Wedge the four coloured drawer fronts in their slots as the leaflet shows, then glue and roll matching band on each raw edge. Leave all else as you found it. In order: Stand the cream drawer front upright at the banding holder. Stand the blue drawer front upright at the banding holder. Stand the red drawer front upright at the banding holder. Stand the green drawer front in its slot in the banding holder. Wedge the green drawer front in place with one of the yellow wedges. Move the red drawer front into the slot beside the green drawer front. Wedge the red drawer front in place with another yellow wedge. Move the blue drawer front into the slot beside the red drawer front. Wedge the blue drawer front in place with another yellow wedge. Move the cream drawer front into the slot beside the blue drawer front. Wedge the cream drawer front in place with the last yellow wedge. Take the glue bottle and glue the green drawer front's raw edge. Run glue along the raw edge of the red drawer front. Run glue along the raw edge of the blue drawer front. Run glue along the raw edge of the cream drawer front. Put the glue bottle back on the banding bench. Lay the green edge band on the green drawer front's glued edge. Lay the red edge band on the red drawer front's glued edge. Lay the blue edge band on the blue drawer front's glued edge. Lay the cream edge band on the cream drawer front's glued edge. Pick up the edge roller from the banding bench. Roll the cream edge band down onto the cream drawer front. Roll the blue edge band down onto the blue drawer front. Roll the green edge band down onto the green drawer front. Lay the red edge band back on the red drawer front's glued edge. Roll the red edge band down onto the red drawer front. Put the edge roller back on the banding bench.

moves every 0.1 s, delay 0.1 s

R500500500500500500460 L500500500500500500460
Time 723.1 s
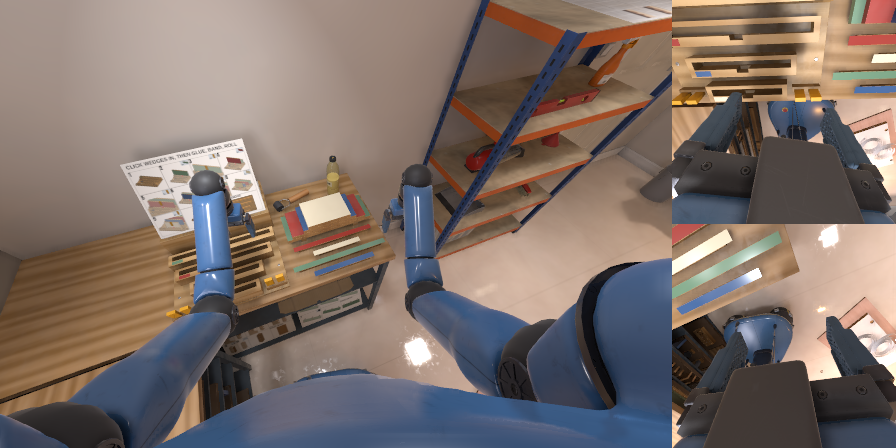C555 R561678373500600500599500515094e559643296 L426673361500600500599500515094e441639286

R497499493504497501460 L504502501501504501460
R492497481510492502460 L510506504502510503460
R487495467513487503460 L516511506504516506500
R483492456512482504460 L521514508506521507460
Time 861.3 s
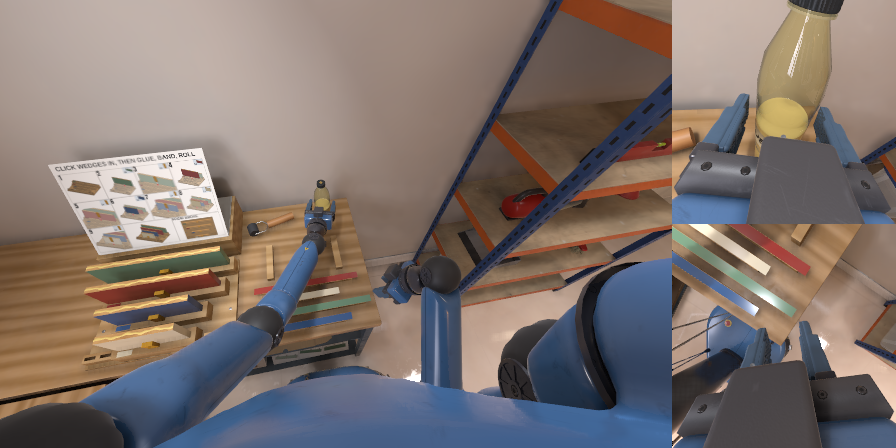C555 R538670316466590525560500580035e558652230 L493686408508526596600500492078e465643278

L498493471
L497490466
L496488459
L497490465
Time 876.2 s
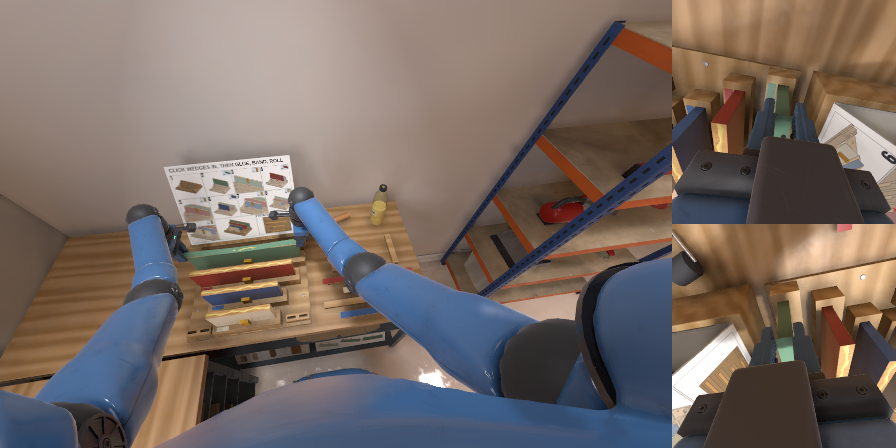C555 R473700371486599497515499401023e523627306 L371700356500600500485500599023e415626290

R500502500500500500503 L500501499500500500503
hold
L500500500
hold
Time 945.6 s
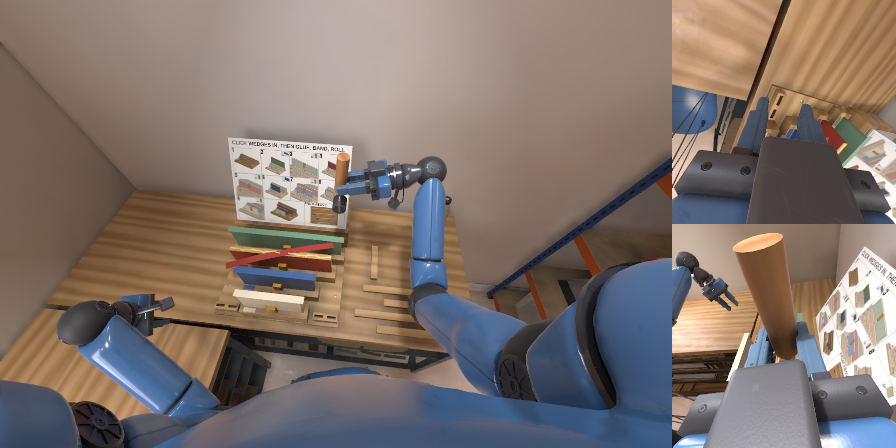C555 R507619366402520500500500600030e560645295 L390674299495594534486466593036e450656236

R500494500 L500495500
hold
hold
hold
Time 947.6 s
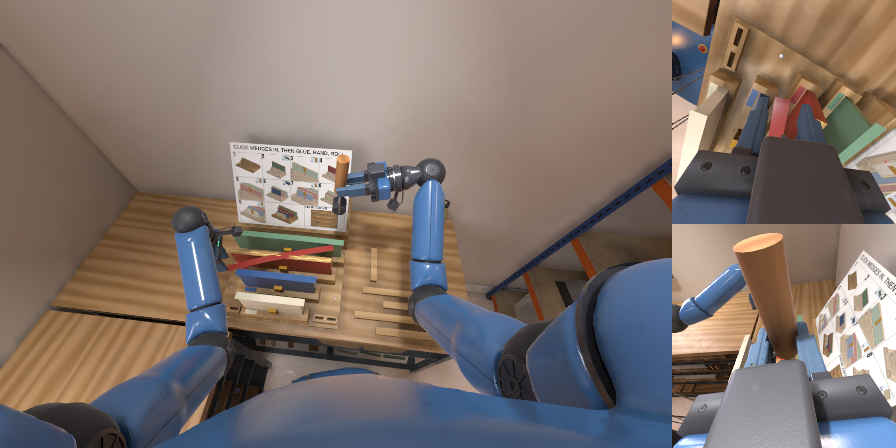C555 R507621366402520500500500600030e560644294 L415685342500600500480500598036e440648269

hold
L500510499501500494500
L500520500502500489500
L500521500502500492500
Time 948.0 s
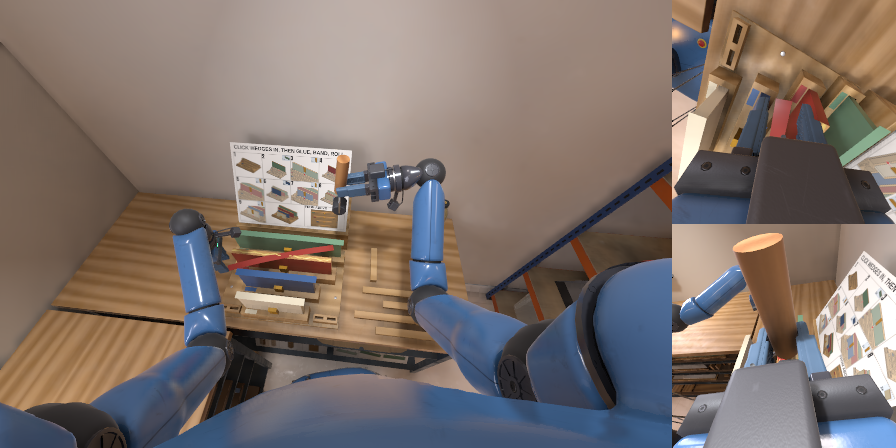C555 R507621366402520500500500600030e560644294 L415690342509600501480500598036e438648268

L500517499501500498497
L500510499
L501504499
hold
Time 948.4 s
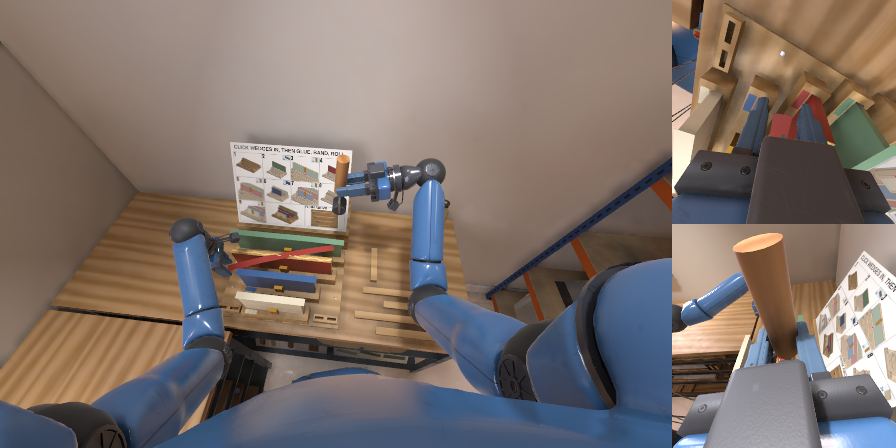C555 R507621366402520500500500600030e560644294 L415695342510599502480500598036e438648267

L500500500500500500496
L499500500500500500497
hold
L500499499500500500497
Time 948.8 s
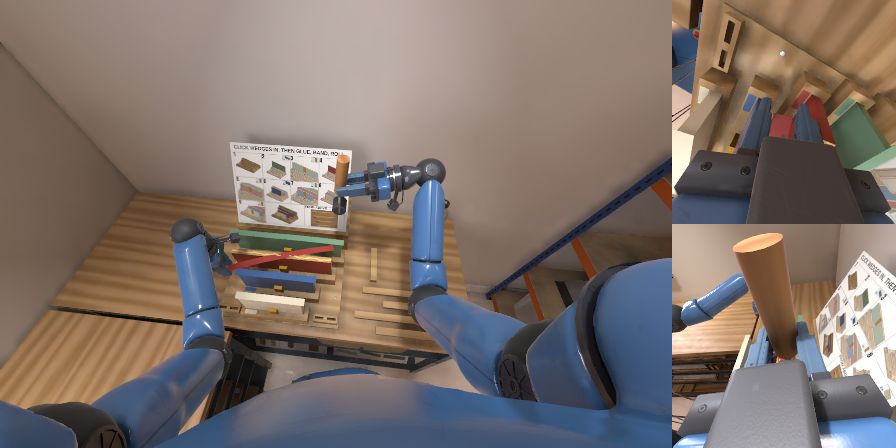C555 R507621366402520500500500600030e560644294 L415695342510599502480500598030e438648267

hold
L501500500500500500497
L500500500
L500499500500500500497
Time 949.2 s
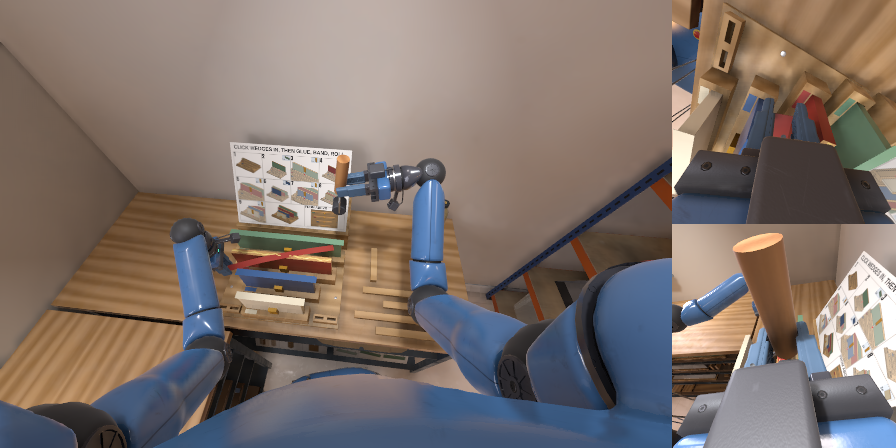C555 R507621366402520500500500600030e560644294 L415695342510599502480500598024e438648267

hold
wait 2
L500493500500500503500
L499487501499501507500
L499486503498502509500
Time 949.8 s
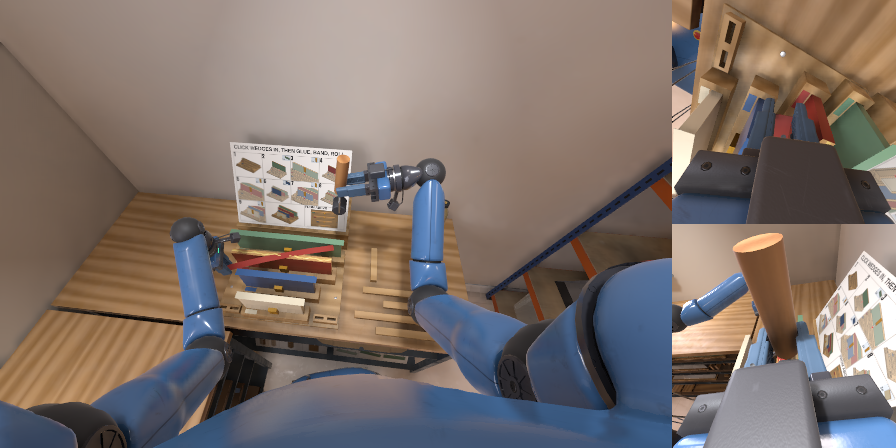C555 R507621366402520500500500600030e560644294 L415694342509600502480500598023e439648267

L499487506498503508500
L498490509499506506500
L498494512500508504500
L499498514500509502500
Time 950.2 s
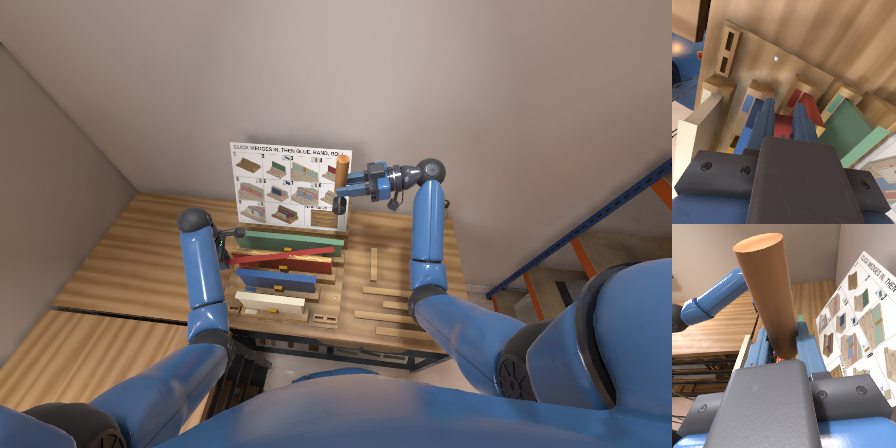C555 R507621366402520500500500600030e560644294 L414688345497600500486500599023e440647270

L498499515500509501500
L499499515500509500500
L500499515500509500500
L501500515500509500500
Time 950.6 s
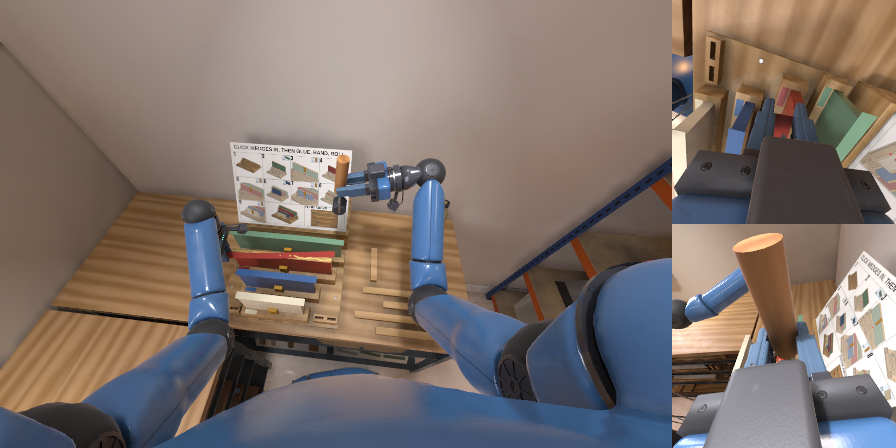C555 R507621366402520500500500600030e560644294 L414688351495600500499500600023e439644276

L501500514500508500500
L501499508500505500500
hold
hold
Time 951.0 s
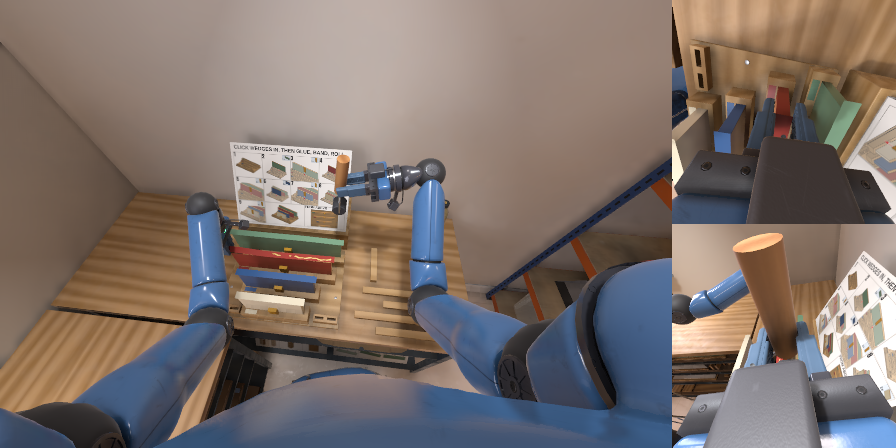C555 R507621366402520500500500600030e560644294 L414688357495600500511500599023e438642280

hold
hold
R489506497 L500504500500500497500
R477514494 L500508500500500494500
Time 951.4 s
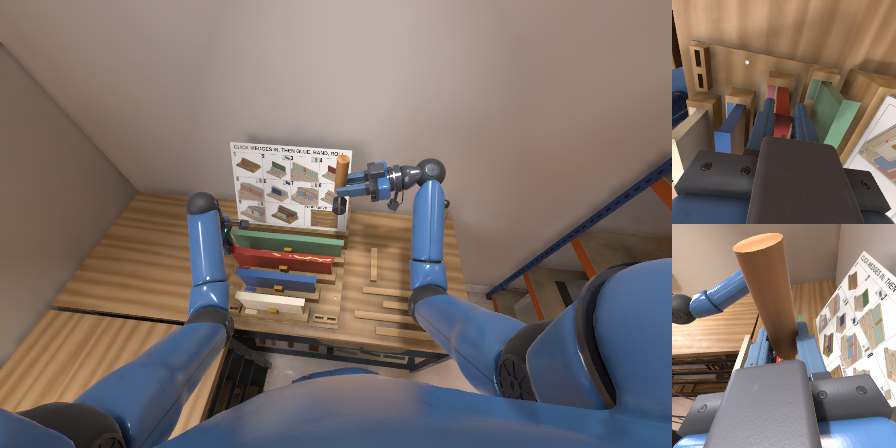C555 R506621366402520500500500600030e559645293 L414688357495600500511500599023e438642281

R466521491 L500507500
R459525489 L500505499
R458526488
R459526488
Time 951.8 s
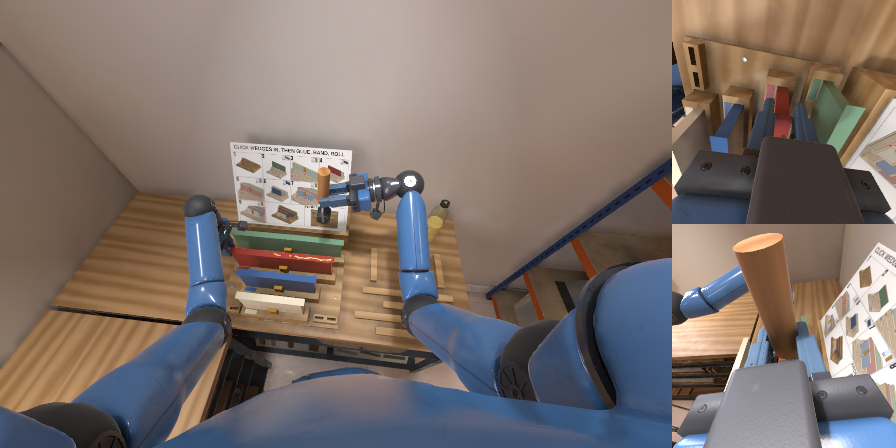C555 R491631362402520500500500600030e554648286 L414691357500600500511500599023e438642280

R458527488
R458527489
R457527489
R458527489
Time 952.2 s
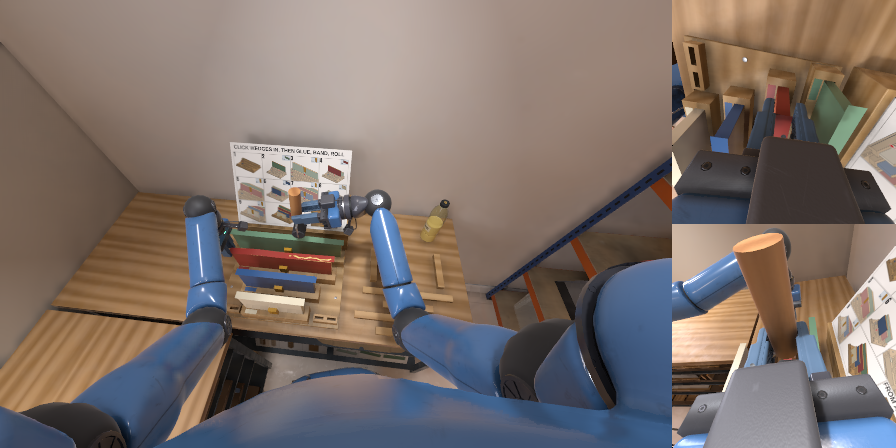C555 R472643357402520500500500600030e549649281 L414691357500600500511500599023e437642281

R460529489
R463531491
R475529494
R488523498
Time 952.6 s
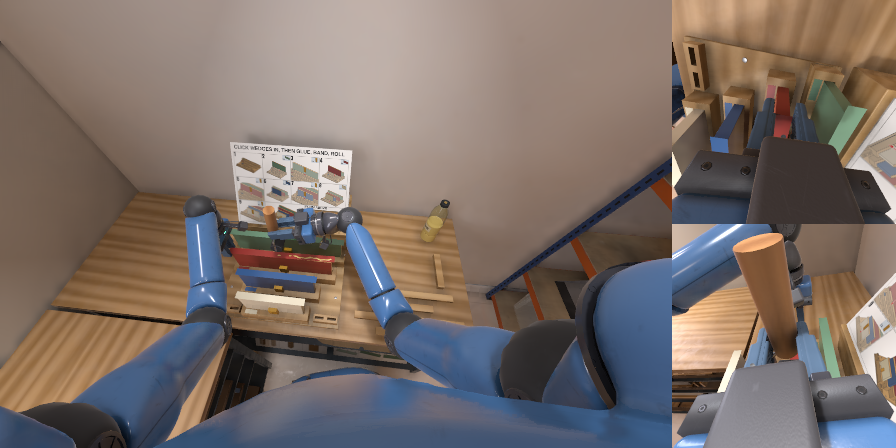C555 R456655353402520500500500600030e545649280 L414691357500600500511500599023e438642281

R496513500
hold
hold
R500499499
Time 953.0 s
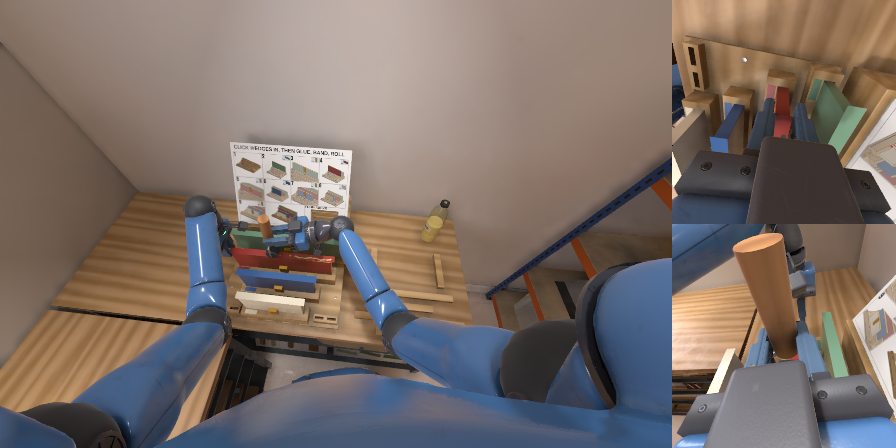C555 R453662353402520500500500600030e544649280 L414691357500600500511500599023e437642280

hold
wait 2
R501499499
hold
hold
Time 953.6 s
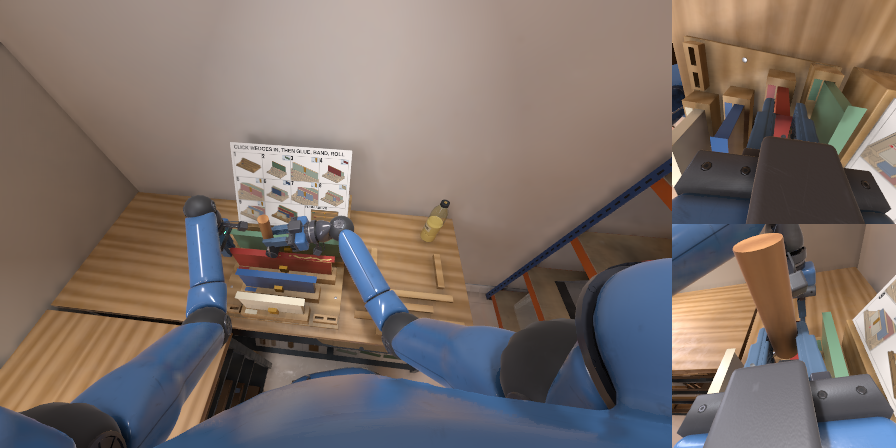C555 R453662352402520500500500600030e544649280 L414691357500600500511500599023e437642280

R500499500
hold
R500501500
R500505499 L500500501
R501506499 L500499502
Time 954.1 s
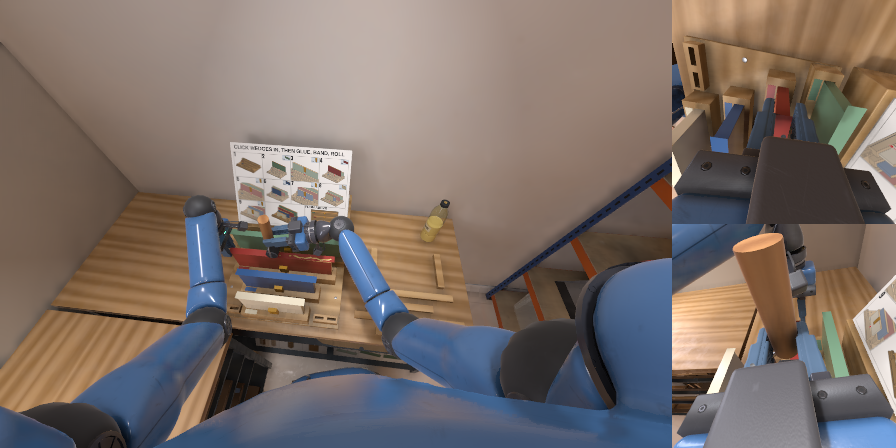C555 R453662352402520500500500600030e544649280 L414691357500600500511500599023e437642281

R501506500
R501507500 L501500500
R502508500
R504507499
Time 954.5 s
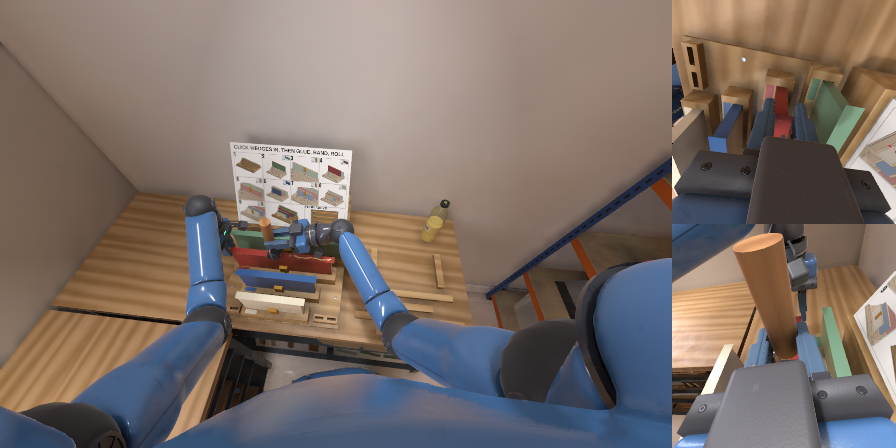C555 R453665352402520500500500600030e544649280 L414691357500600500511500599023e437641281

R506506498
R509506498
R514506498
R518506498
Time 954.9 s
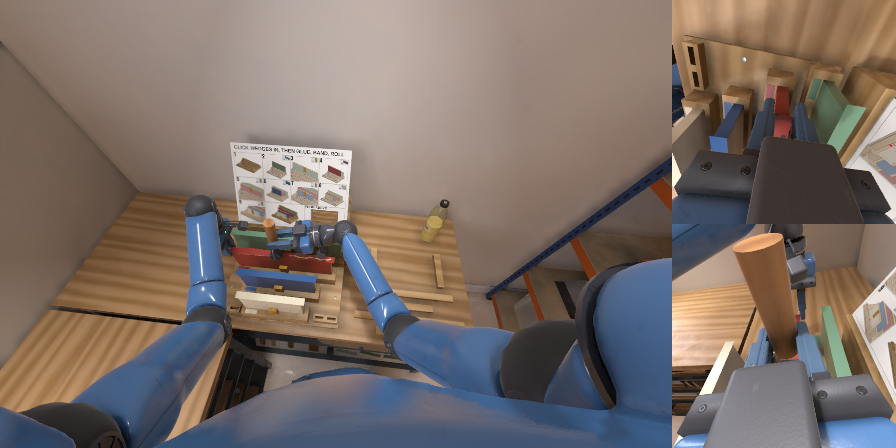C554 R456666353402519500500499600030e545650280 L414691358500600501511499599023e437641282

R520506498
R523506497
R529506496
R533506496
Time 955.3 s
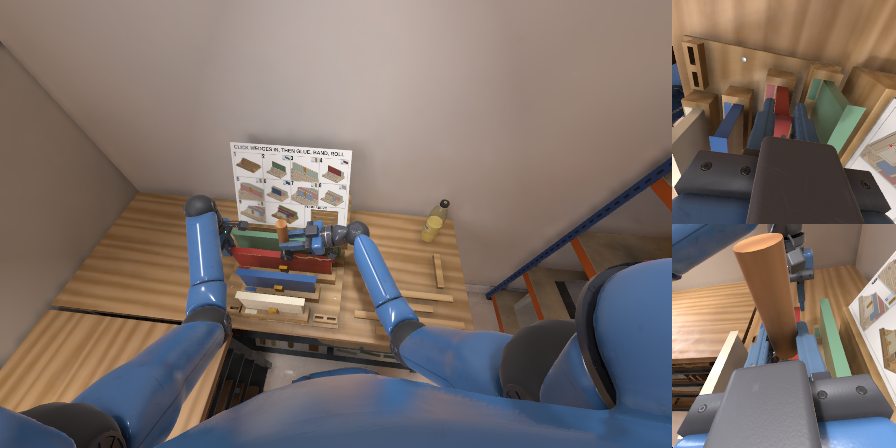C554 R466666352402519500500499600030e549651277 L414691358500600500511500599023e437641282

R534506496
R534506496
R534506495
R534506495
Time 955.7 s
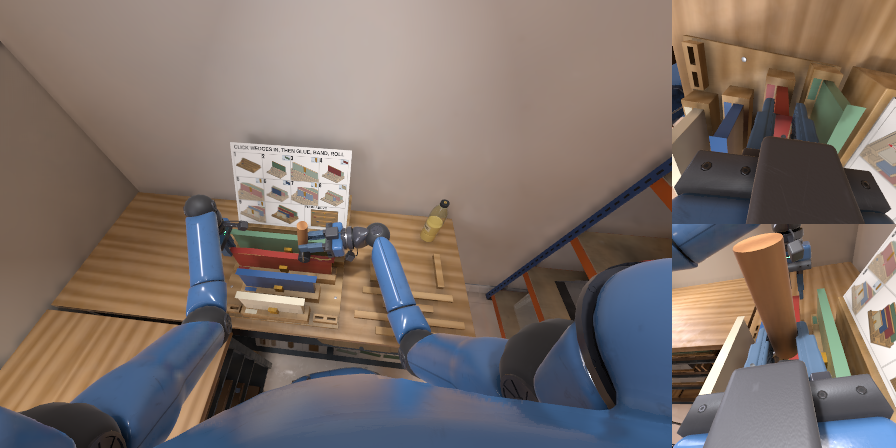C554 R481666350402519500500499600030e553653272 L414691358500600501511499599023e437641282

R534506496
R530506496
R523506496
R518506497
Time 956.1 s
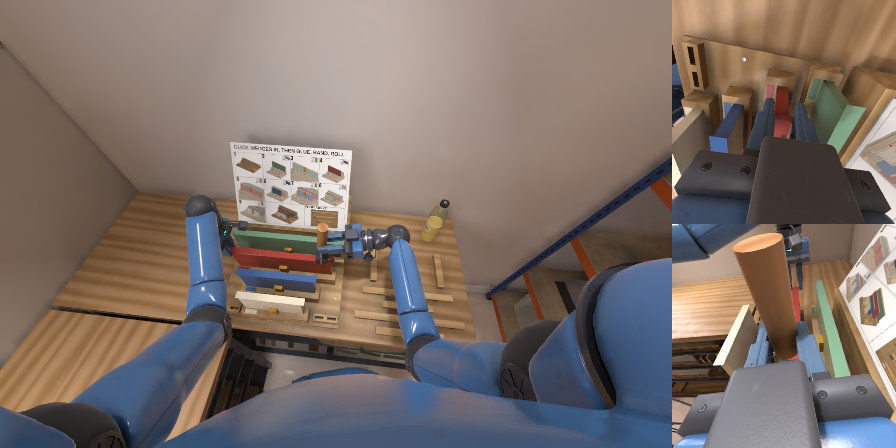C554 R494666349402519501500499600030e556653269 L414691358500600501511499599023e437641282

R516506497
R511499498
R502487499
R497481500
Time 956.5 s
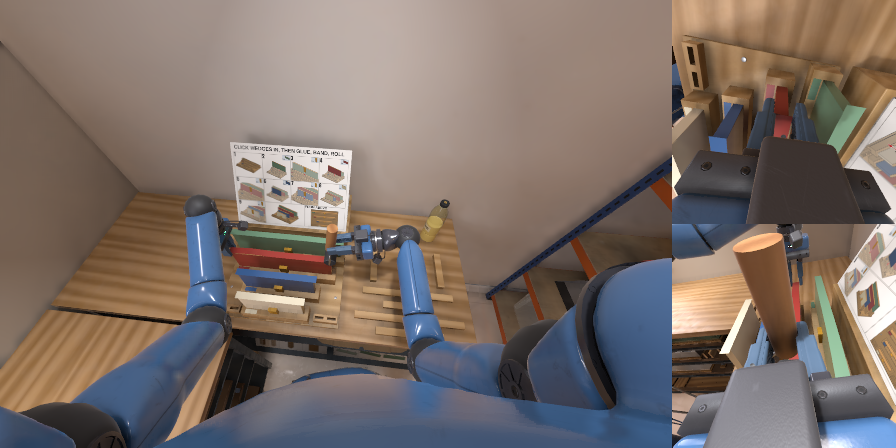C554 R500665347402520500500500600030e558654267 L414691357500600500511500599023e437641281

R498488500
hold
hold
hold
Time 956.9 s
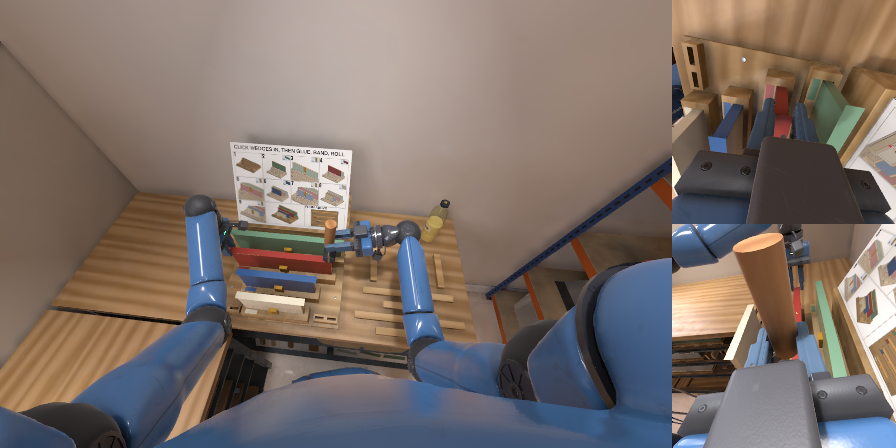C554 R499660347402520500500500600030e558654268 L414691357500600500511500599023e437641281

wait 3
R500500500
hold
hold
R501499500 L500500499
L500500498500500500503
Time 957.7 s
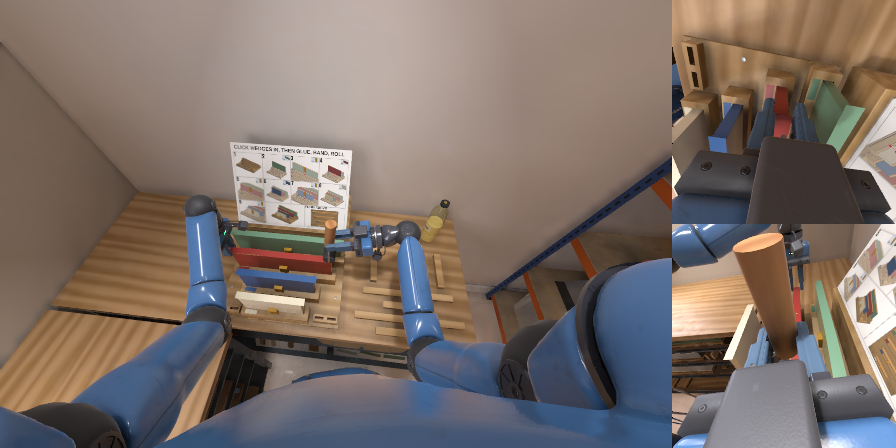C555 R499661348402520500500500600030e558654268 L414691357500600500511500599023e437641281

hold
R498499500 L500499499500500500513
R488500501 L500495500
R476500502 L500489499
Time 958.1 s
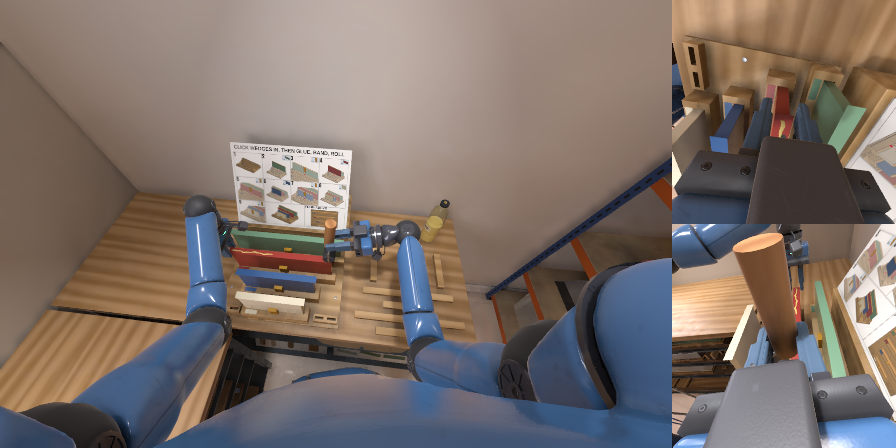C555 R498660348402520500500500600030e558653268 L414691357500600500511500599035e437642281

R465500503 L499481497501499500500
R458500504 L496476492503498500500
R455500504 L489481478508495502500
R454499504 L482489463513492503500
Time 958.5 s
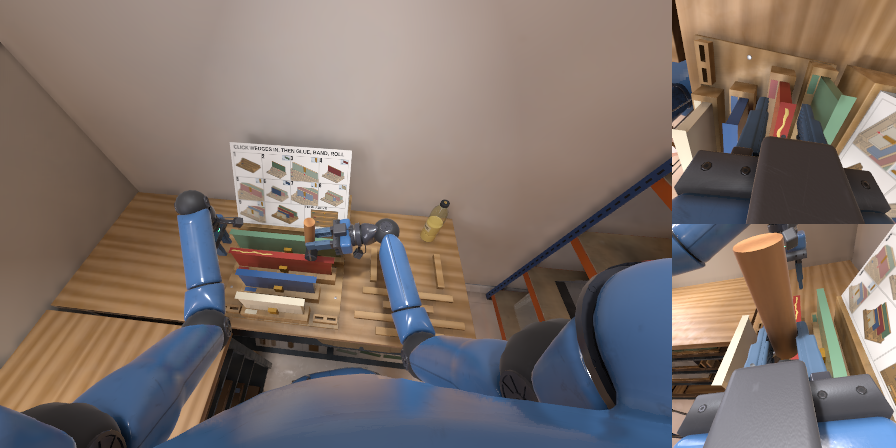C555 R482661349402520500500500600030e555653270 L413682354499600504508496600036e437642279

R454499504 L480494455515491503500
R455499503 L480496453514492502500
R455500504 L480496453511493500500
R455501505 L480495454507494499500
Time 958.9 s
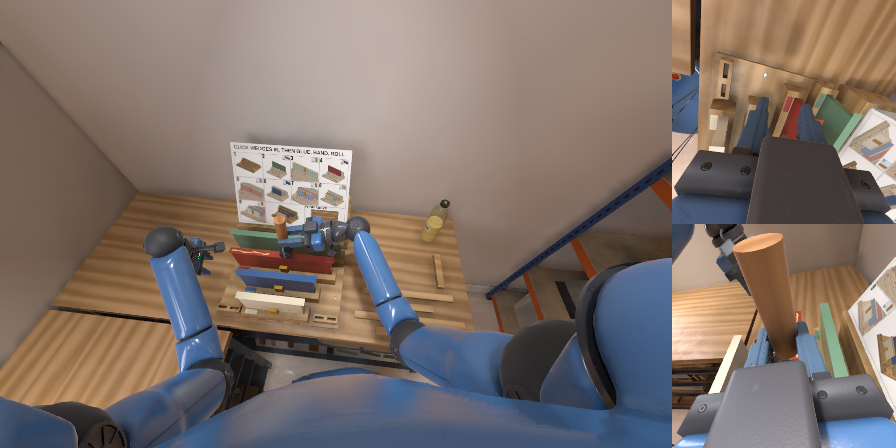C554 R462661352402520500500500600030e549651277 L404680335494597525496475597036e441652257

R454500506 L481494454504495498500
R454500506 L482494453503496498500
R455500505 L482495453503497498500
R455500505 L482496454502497499500
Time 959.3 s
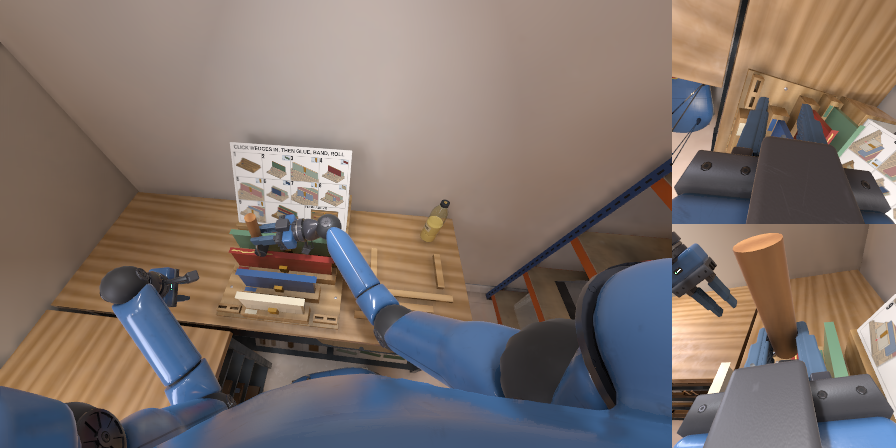C555 R438661354402520500500500600030e537646285 L395676311495594533488467594036e447655239

R455499505 L486497462501497500500
R457500505 L490499473501498500500
R465500504 L494500486
R475500503
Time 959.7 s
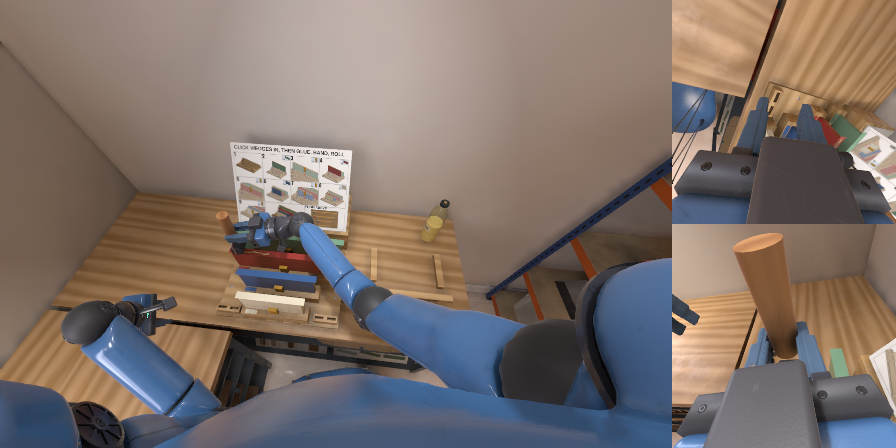C554 R422662356402520500500500600030e528640292 L390676299495594535485465592036e451655236

R487500502
R497499501
hold
L501499499
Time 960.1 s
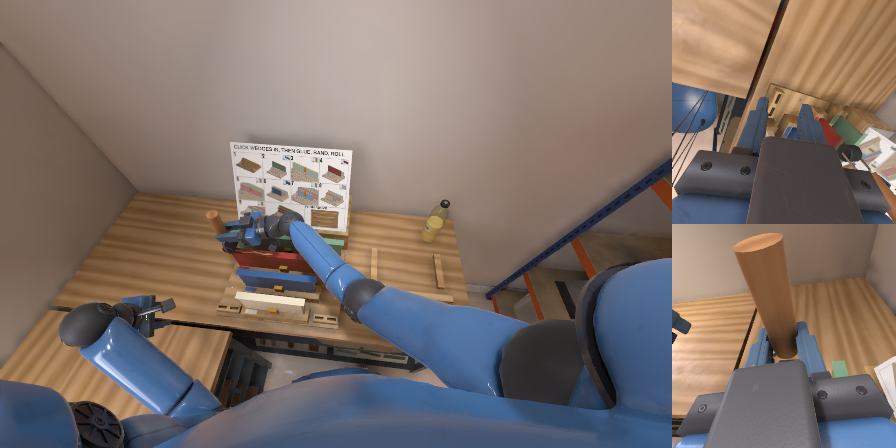C555 R417662356402520500500500600030e523636295 L390676299494594534485465593036e451655235

hold
hold
R500506500
R500512500
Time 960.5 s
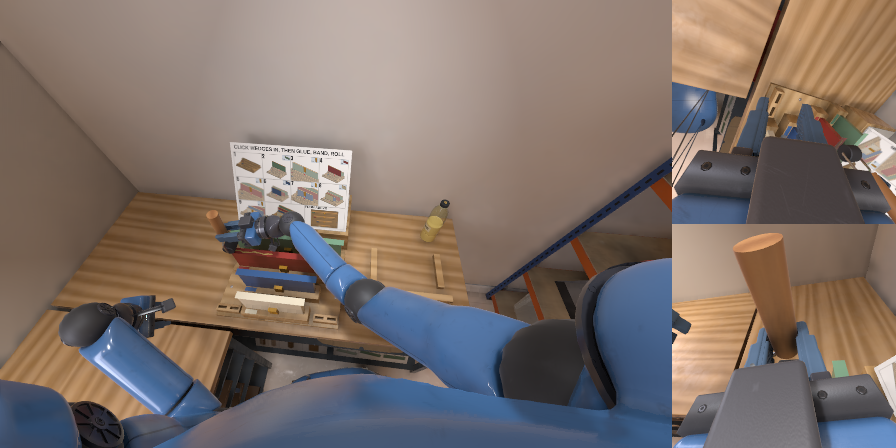C555 R417662357402520500500500600030e523636295 L390676299494594534485465593036e451655236

R502513500
R503511499
R504507499
R506507499
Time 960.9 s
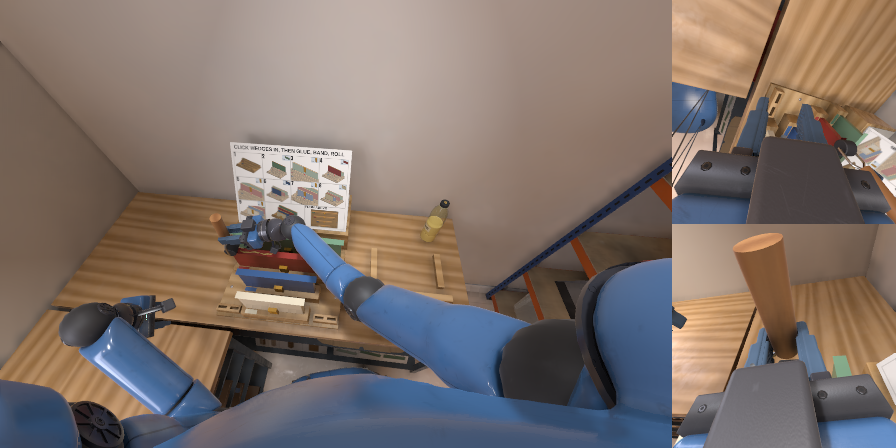C554 R417666357402519500500499600030e523635296 L390676299494594534485465593036e451655236

R510507499
R514508498
R518507498
R522507497
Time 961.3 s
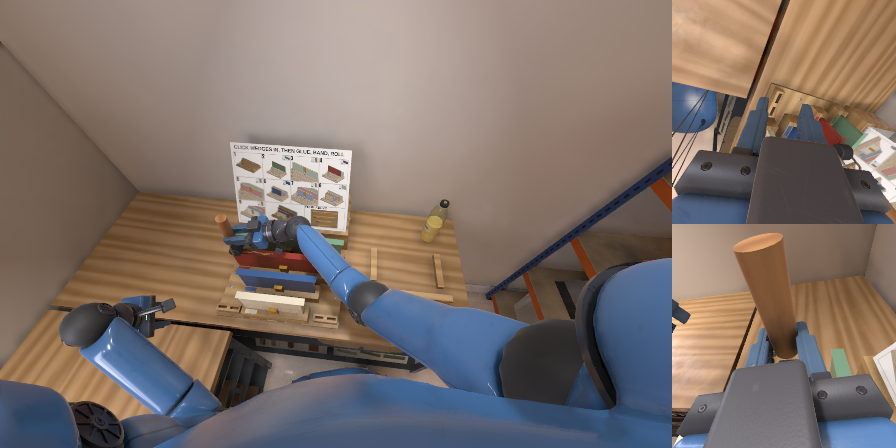C554 R423666356402519500500499600030e527639293 L390676299494594534485465593036e451655236

R528507496
R534507496
R536507495
R536507495500500498500
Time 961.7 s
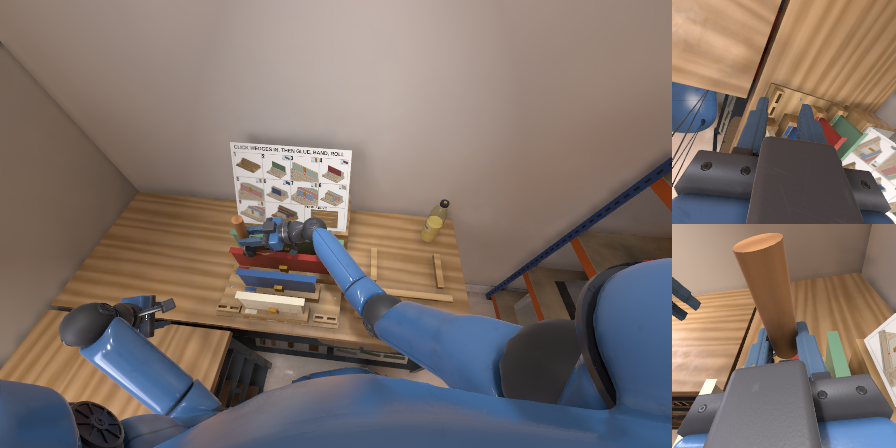C554 R436666355402519501500499600030e536645287 L390676299494594534485465593036e451655236

R535507495
R534507496
R528507497
R521507497
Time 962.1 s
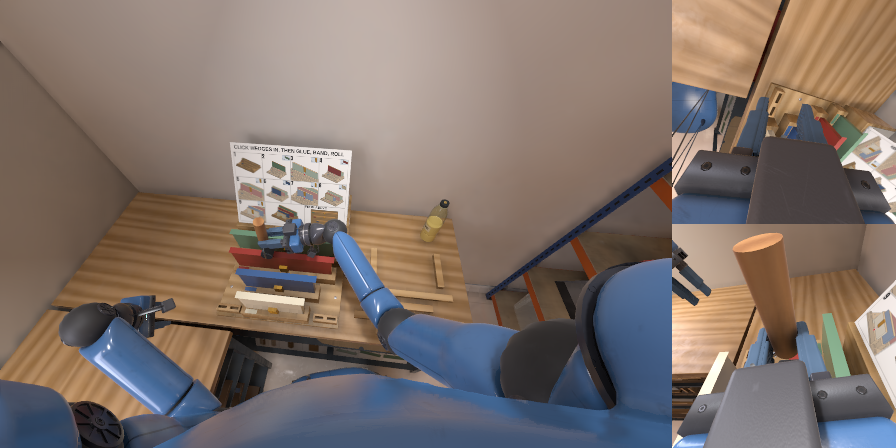C554 R449666354402518501500499600030e542648283 L390676299494594534485465593036e451655236

R517507497
R515505498
R510493498
R505481499
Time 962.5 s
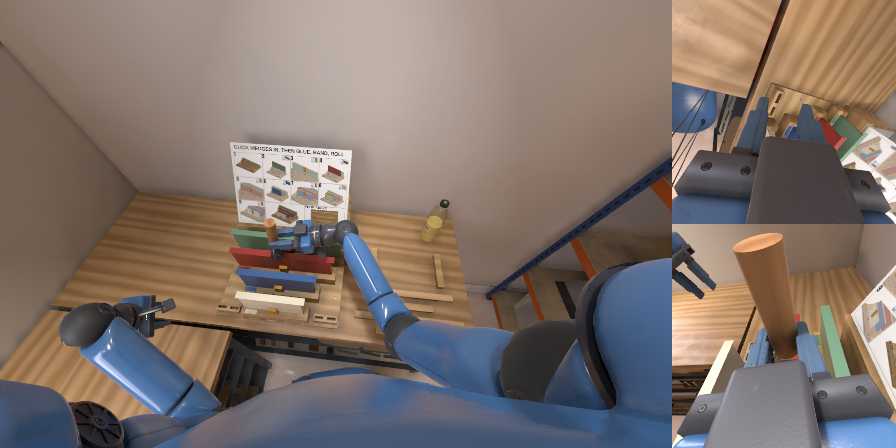C554 R456665352402519501500499600030e545650279 L390676299494594534485465593036e451655236

R501481500
hold
hold
hold
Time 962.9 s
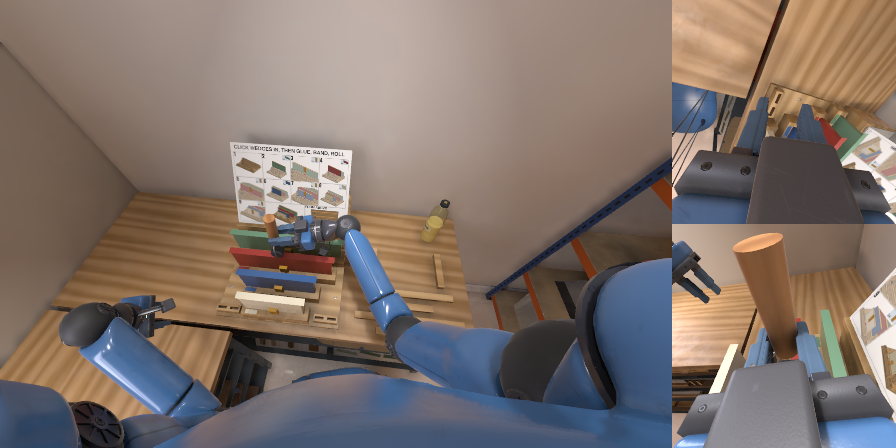C555 R457660352402520500500499600030e546650278 L390676299494594534485466593036e451655236

R511498506495505500500
R523498513489511500500
R532498518485516500500
R537497521483518500500
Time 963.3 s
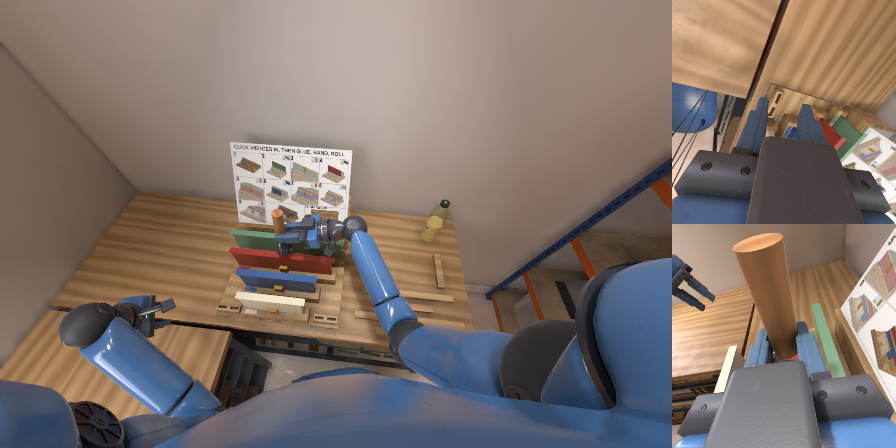C555 R466660357403522512515514598030e550652275 L390676299494594534485466593036e451655235

R540496522481519500500
R540497522481520499500
R540499523481520499500
R540500523480520499500
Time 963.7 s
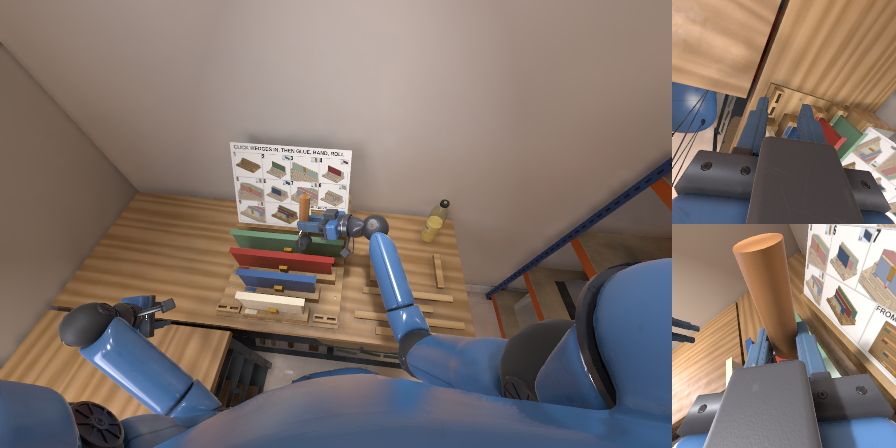C555 R484659367410529533543540581030e553653271 L390676299494594534485465593036e451655236

R540501522480520499500
R539502521481520499500
R539503520481519499500
R539504520480519499500
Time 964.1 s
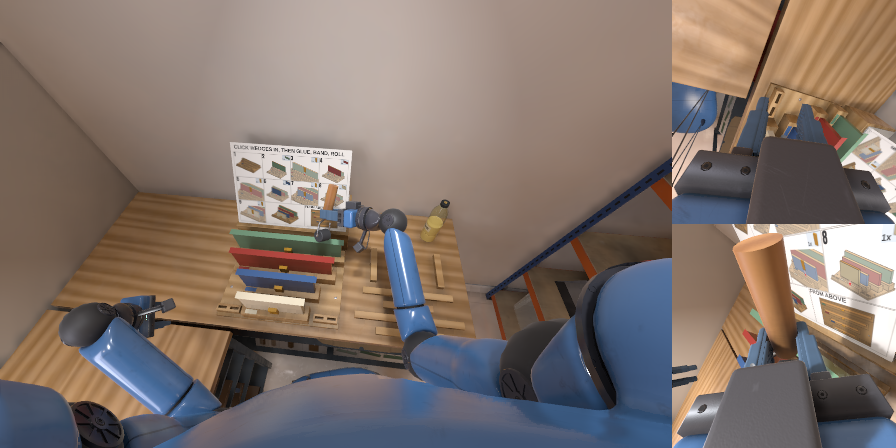C555 R502660377423543547563559549030e555653271 L390676299494594534485465593036e451655236

R539505520480519499500
R538506519480519499500
R535507518480519499500
R534507518480519499500
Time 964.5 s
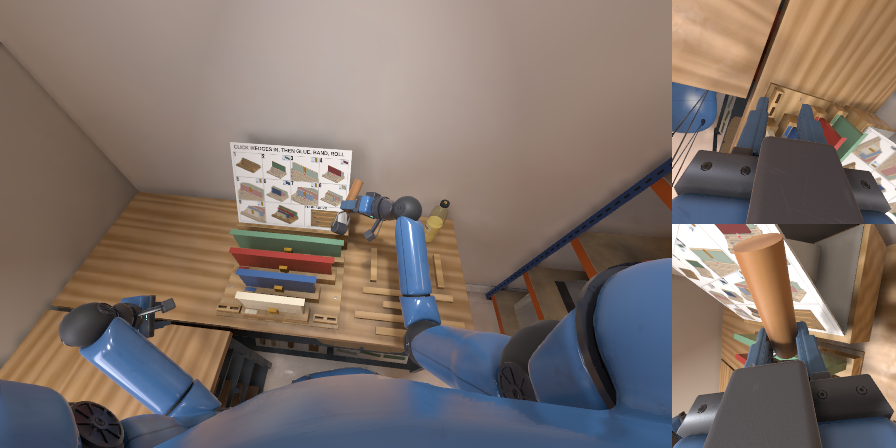C555 R517662384436557552572567514030e557652276 L390676299494594534485465593036e451655235

R532508516480519499500
R530508515480519499500
R528508515480519499500
R525508514480519500500
